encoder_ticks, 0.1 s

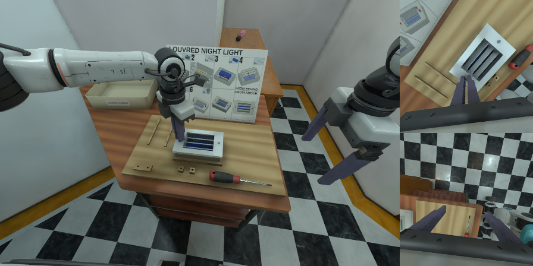R joints 120 63 -113 118 -77 87 -33, 390 -283 959, 0 0 -100, -100 8 0, 123. L joints 96 24 -102 86 -84 81 -166, 502 100 879, 0 0 -100, -73 -68 0, 7. Torso joints 332. Base. Head 4 48. Camera 149 5 1299, 67 4 -74, 6 -100 0
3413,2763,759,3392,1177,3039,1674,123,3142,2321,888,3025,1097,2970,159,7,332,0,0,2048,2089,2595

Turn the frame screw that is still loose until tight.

3413,2763,759,3392,1177,3039,1674,123,3141,2321,888,3026,1097,2969,159,22,332,0,0,2048,2089,2595
